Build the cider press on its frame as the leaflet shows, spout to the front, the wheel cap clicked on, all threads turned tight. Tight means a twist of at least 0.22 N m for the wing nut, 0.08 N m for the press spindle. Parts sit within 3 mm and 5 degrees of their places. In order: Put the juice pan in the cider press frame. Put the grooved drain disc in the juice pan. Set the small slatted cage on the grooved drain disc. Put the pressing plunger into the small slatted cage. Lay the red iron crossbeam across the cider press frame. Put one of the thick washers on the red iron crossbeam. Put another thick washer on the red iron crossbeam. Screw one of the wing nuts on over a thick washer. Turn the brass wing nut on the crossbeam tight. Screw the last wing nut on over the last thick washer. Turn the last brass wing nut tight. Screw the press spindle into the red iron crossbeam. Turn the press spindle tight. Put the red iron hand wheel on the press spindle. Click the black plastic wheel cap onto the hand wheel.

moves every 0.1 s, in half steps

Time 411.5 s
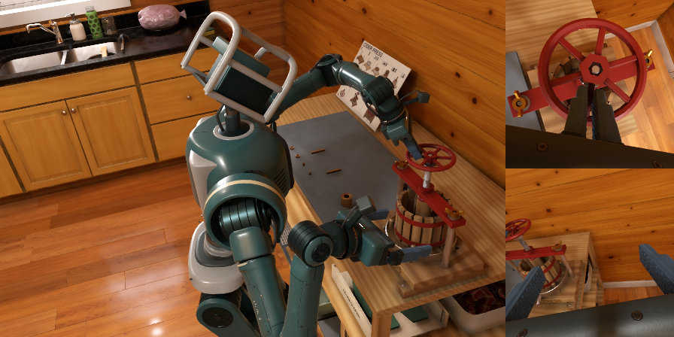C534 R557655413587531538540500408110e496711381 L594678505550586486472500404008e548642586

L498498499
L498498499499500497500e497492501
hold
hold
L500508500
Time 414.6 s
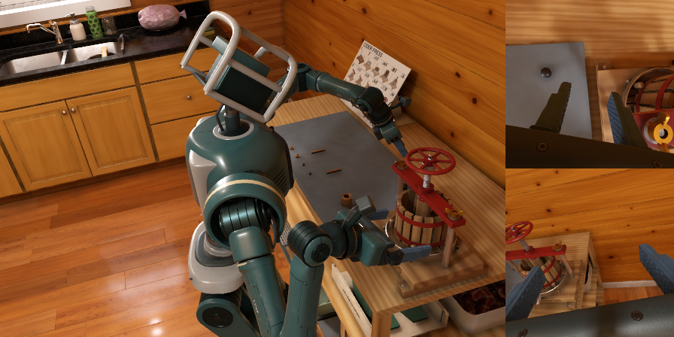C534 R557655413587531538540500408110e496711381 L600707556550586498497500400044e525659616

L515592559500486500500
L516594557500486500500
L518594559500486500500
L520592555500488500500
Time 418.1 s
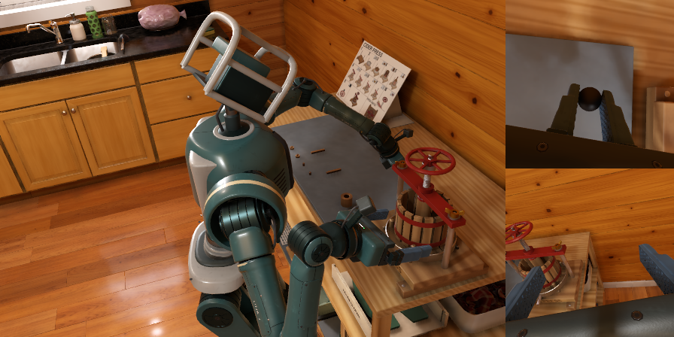C534 R557655413587531538540500408110e496711381 L611744573550586505511499401025e527670614

L492426463499508502500
L492430463500508500500
L491422457500510500500
L491410450500512500500e512464494
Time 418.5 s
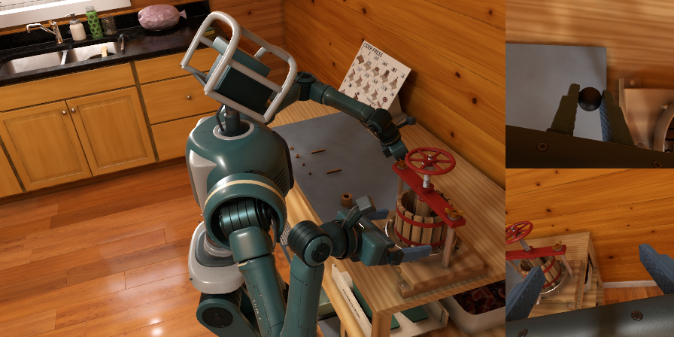C534 R557655413587531538540500408110e496711381 L609725563550586502504499400025e527665614

L489406446500512500500e516462491
L487402445500512500500e517464485
L486404442499512502500e519464484
L488406440499512502500e521462480
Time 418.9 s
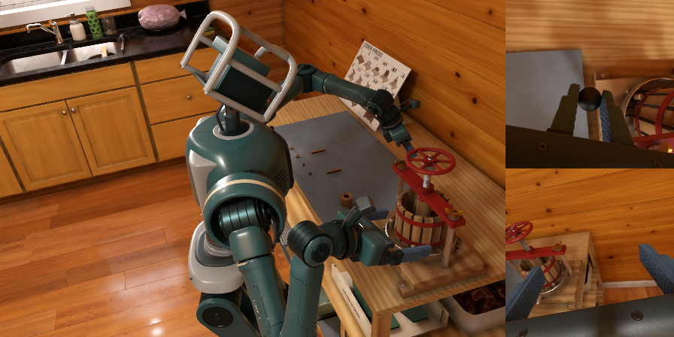C534 R557655413587531538540500408110e496711381 L607705552550586497496499400025e530657612

L488406436500514500500e525462474
L489408434500514500500e526458469
L489412432500512500500
L489414427500512500500
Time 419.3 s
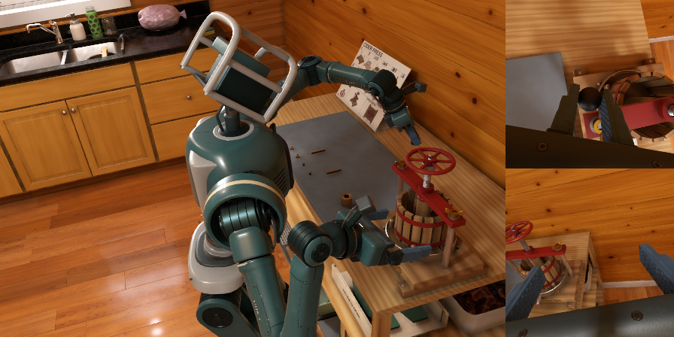C534 R557655413587531538540500408110e496711380 L604685538550586493486499401025e536648605

L490420420500512500500
L491428414500510500500
L494446413500508500500
L496462417500508500500
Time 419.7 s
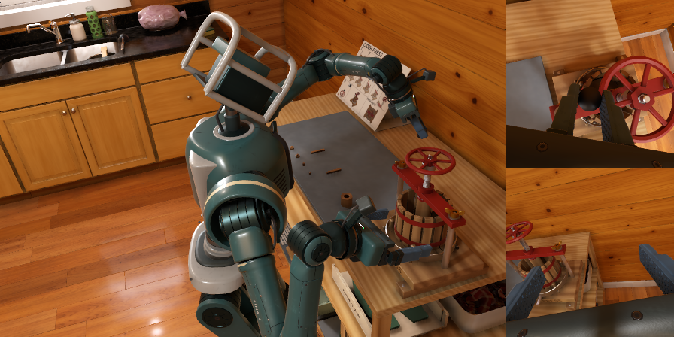C534 R557655413587531538540500408110e496711380 L602670521549587489479500402025e543640593

L497482423498508499500
L498496428498506499500
L501506442500504500500
L501508457
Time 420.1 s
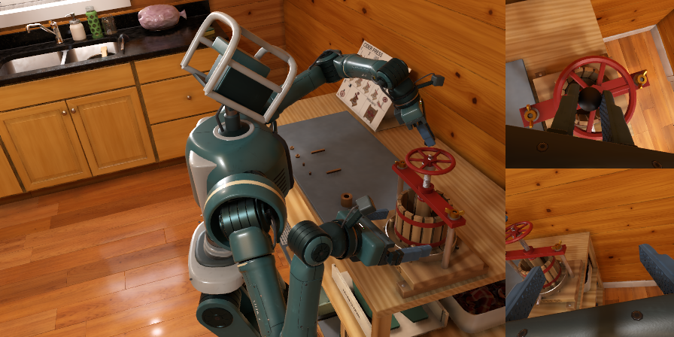C534 R557655413587531538540500408110e496711380 L602668506548587487475500403025e548638582

L500506476500502500500
hold
hold
hold
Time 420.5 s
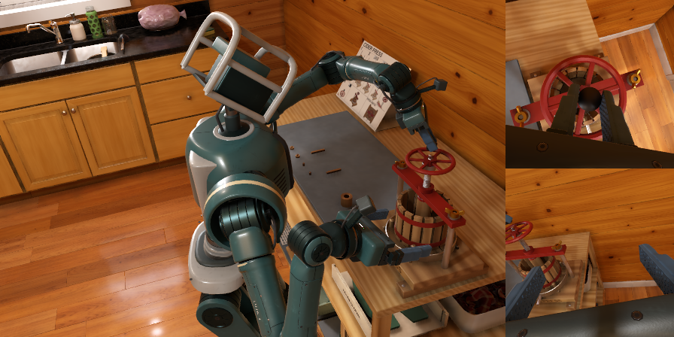C534 R557655413587531538540500408110e496711380 L602669503548587487474500403025e549638579

L502508501
L501516503
L501518503
L502516501
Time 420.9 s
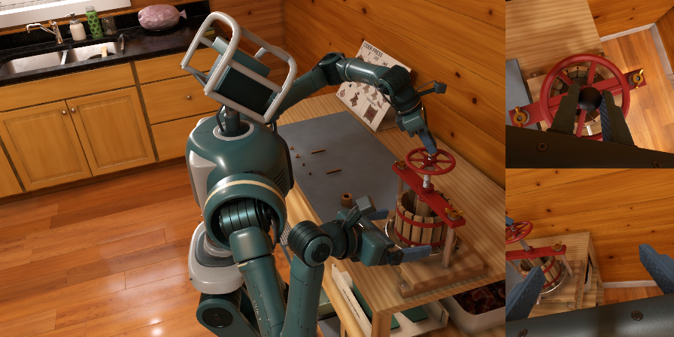C534 R557655413587531538540500408110e496711380 L602671503548586486474499403025e550639580

L500520500
L500522500
L500516500
hold
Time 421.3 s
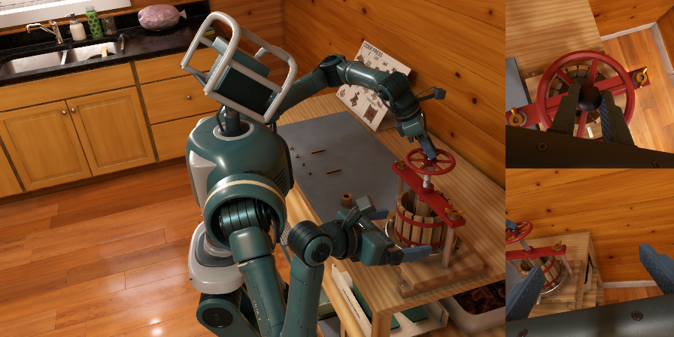C534 R557655413587531538540500408110e496711380 L602675503548587486474499404025e550641581

hold
hold
L500506500
L500514500
L502518501
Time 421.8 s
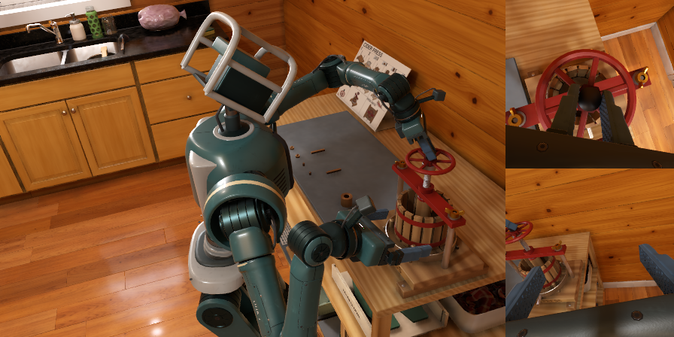C534 R557655413587531538540500408110e496711380 L602676503549586486474499403025e550641581

L502522501
L502524501
L502520501
L502514501
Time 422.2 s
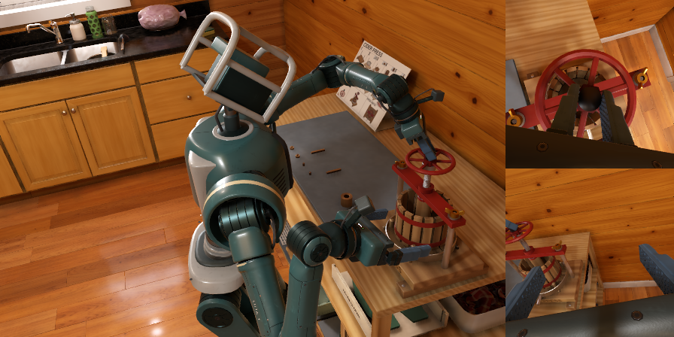C534 R557655413587531538540500408110e496711381 L602676503550586486474499404025e550642581

L502506501
L502498501e498490499
L499492502
L499490502500498500500
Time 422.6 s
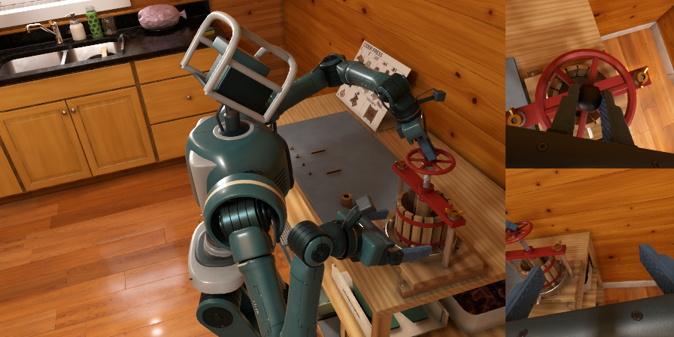C534 R557655413587531538540500408110e496711381 L602676503548587486474499404025e550640581

hold
hold
L502490501499500497513
hold
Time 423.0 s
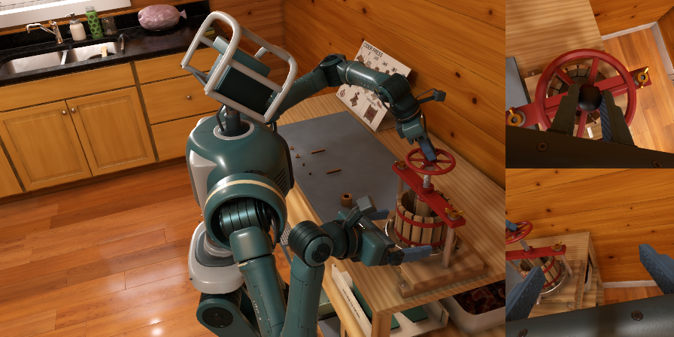C534 R557655413587531538540500408110e496711381 L602676503548587487474499403025e550640581

hold
hold
hold
L497502501
